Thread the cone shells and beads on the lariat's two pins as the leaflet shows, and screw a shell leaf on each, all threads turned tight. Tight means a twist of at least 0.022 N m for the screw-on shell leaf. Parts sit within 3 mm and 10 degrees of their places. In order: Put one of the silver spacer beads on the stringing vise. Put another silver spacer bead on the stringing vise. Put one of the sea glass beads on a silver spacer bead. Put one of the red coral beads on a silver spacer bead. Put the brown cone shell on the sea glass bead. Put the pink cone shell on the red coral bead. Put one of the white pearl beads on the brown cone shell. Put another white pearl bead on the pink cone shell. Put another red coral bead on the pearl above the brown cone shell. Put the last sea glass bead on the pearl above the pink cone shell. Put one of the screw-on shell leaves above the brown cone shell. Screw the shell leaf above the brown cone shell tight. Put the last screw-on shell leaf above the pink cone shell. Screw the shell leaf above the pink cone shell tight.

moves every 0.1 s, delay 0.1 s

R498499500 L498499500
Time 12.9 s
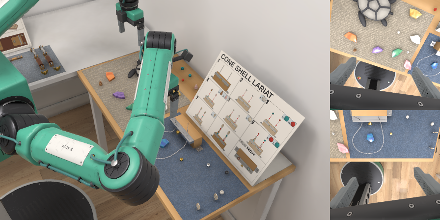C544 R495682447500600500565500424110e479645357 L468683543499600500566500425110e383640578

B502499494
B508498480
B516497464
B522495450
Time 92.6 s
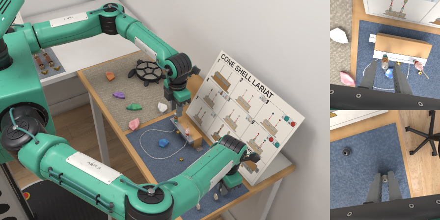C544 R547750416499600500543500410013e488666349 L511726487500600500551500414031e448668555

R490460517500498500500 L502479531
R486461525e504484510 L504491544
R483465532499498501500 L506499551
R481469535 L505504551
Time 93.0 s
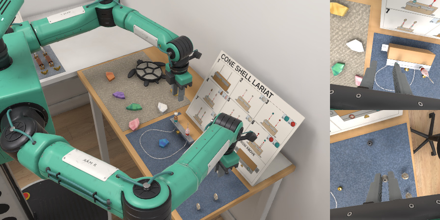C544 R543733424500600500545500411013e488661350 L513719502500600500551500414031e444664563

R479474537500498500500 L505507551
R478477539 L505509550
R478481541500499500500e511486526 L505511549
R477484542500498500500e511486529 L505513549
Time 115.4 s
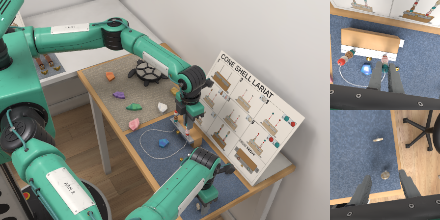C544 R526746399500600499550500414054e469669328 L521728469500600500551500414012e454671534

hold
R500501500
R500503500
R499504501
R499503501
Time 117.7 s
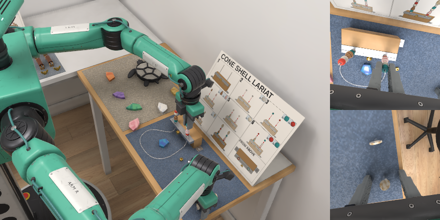C544 R526754399500600500550500414054e471671330 L521728469500600500551500414012e454671534

R499499501500500500460
R499499500500500500460 L498499500
R499499500500500499472
hold
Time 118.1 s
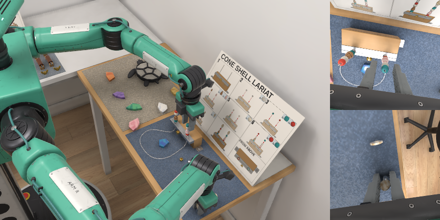C544 R526754399500600500550500414017e471671330 L521728469500600500551500414031e454671534

hold
R499496500 L499496501
R499491500 L499490501
R498482502 L496482503
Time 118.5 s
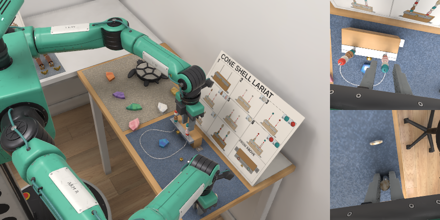C544 R526753399500600500550500414017e471671329 L521727469500600500551500414031e454671534

R497470507 L490473511
R495463516 L483469521
R493462527 L475473531
R492465536e519483520 L470480538
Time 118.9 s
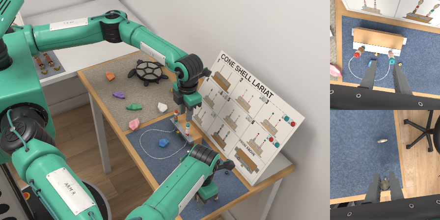C544 R525742403501600500550500414017e470669329 L517717474500600500551500414031e452665541

R491470542 L467486542
R490474545 L466489542
R489479545 L466492541
R490482547 L466494542
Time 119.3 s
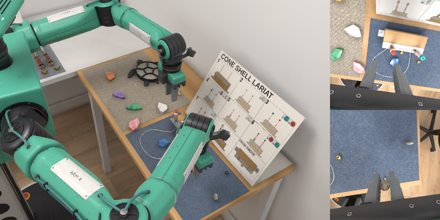C544 R522729420501600499550499414017e479662339 L504710492500600500551500414031e444662563

R490485548e524483538 L466496542
R489486549e522482539 L466497542
R489487549500500500500e521485541 L466497543
R489489549e520488544 L466497542
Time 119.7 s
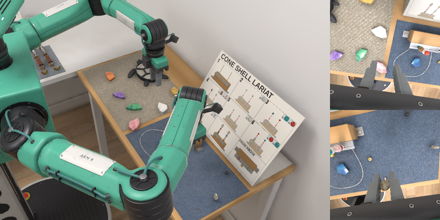C544 R518722442500600500550499414017e489654354 L490708510500600500551500414031e432662582

R489491550e518490545 L468498540
R489493549e515490544 L471500536500500500540
R490495547 L476500530500500500540
R490497543 L481500522500500501540
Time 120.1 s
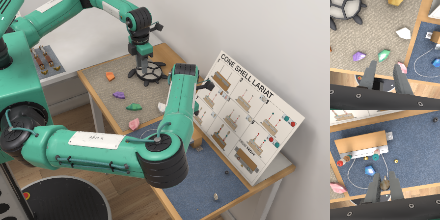C544 R514718464500600499550499414017e497649374 L476707528501600500551500414044e416663598

R491499537 L488500514500500501540
R493501530 L493499507501500501526
R495504523 L496499502
R496506516 L499499500500500500500
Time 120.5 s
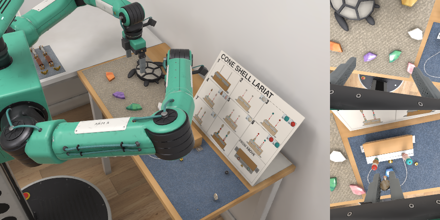C544 R511718481500600499550499414017e501648390 L471707535500600500551500414110e409664603

R498506509e502501512
R498504503
hold
hold
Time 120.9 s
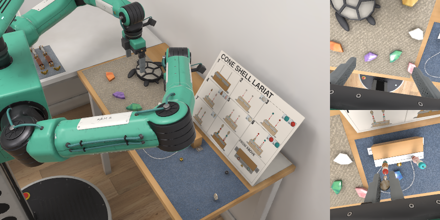C544 R510721486500600499550499414017e502648395 L471707535500600500551500414110e409664603

R500499500
hold
hold
hold
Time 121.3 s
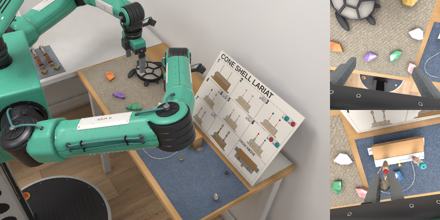C544 R510721486500600499550500414017e502648395 L471707535500600500551500414110e409664603

R499499498 L499499498
hold
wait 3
R499501500
R500502500
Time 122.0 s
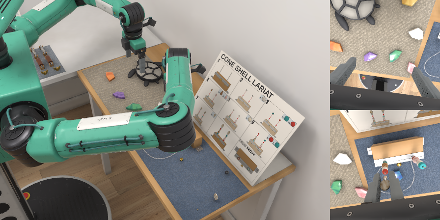C544 R510721486500600499550500414017e502648394 L471707535500600500551500414110e409664603

R500502500
R500502501
R500503500
R500504500
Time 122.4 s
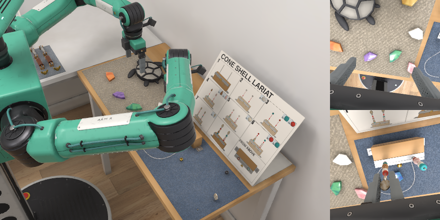C544 R510722486500600499550500414017e502649395 L471707535500600500551500414110e409664603

R499504500
R499504499
R499503499
R499499500
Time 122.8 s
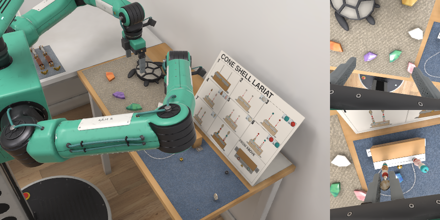C544 R510724486500600500550500414017e502650395 L471707535500600500551500414110e409664603

hold
hold
hold
hold
hold
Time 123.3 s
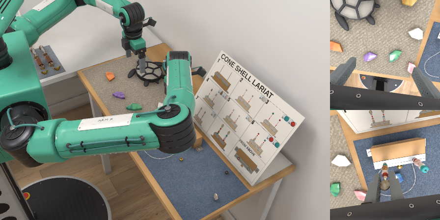C544 R510724486500600500550500414017e503650395 L471707535500600500551500414110e409664603

R499499500500522500500
R499499500501544500500
R499499501501550499500e498492504
R499499501500551500500
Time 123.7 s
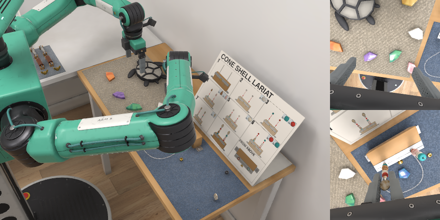C544 R510724486500600500510500401017e502649395 L471707535500600500551500414110e409664603

R499499501500552500500
R499499502501551499500e498492504
R499499502501551499500
R499499502501552499500
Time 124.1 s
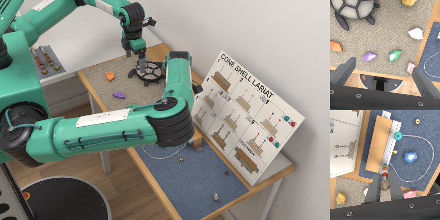C544 R510724485500600499436499423017e501645396 L471707535500600500551500414110e409664603

R499499502501552500500e497490505
R499499503501552500500
R500499503501552499500
R500499503501551499500
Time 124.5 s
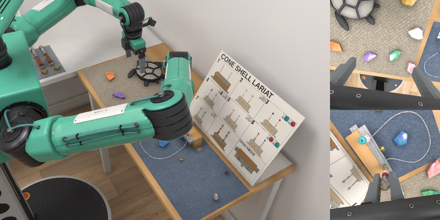C544 R510724485499600499400499492017e500641397 L471707535500600500551500414110e409664603

R500499503501551499500e496488508
R501499503500552499500
R501499503500552499500
R501499503501551499500e495488508
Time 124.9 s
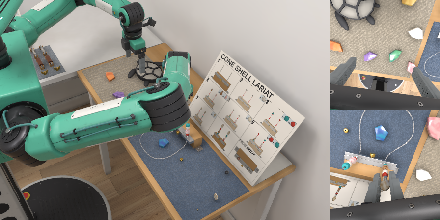C544 R510724485500600499424500565017e498636399 L470707535500600500551500414110e409664603

R502499502501551499500
R502499502501552499500e499498504
R502499502500552499500
R502499502501548500500e500501503
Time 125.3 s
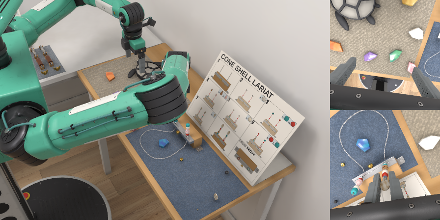C544 R510724485500600499493501600017e496632401 L470707535500600500551500414110e409664603

R502499502501530499500
hold
hold
R502499501501500500500
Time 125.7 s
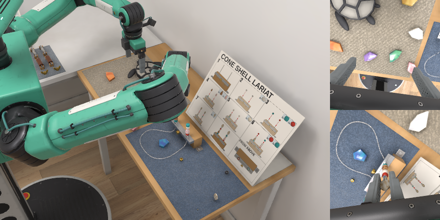C544 R510724486500600499529501596017e496631402 L471707535500600500551500414110e409664603

hold
R499499500500500500500
hold
hold
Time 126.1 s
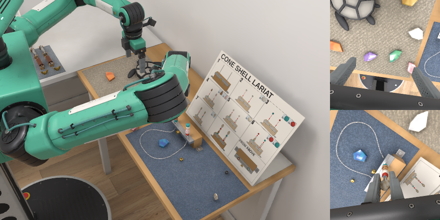C544 R510724486500600499530501596017e496631401 L471707535500600500551500414110e409664603

hold
R499499500500500500500
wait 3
R499499500500500500511
hold
